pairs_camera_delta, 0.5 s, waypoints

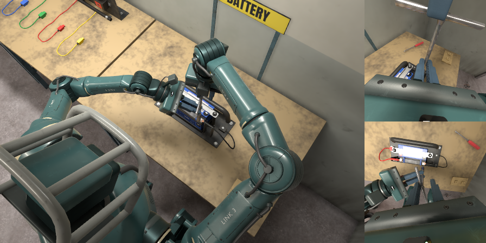R 70 -81 847, 3 37 93, 96 26 -13, 27. L 52 -42 946, 88 39 27, -30 90 -33, 7. Base. Camera 1861, -4 -39 -92

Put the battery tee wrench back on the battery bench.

R: position x=+103 y=+13 z=+2 rotation rx=+17.6 ry=+5.8 rz=-2.7 grip=+34 | L: position x=-56 y=-26 z=+16 rotation rx=+28.2 ry=-3.4 rz=+4.0 grip=-7 | base forward=+0 left=+0 turn_left=+0.0
